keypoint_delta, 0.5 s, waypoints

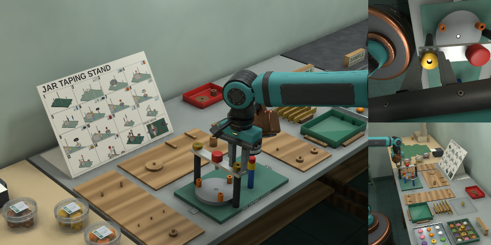R 145 856 1330, 0 100 0, -79 0 62, 27. Base. Camera 997, 0 48 88, 100 0 0

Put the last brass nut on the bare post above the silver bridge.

R499501500465500508538500490 B500500500
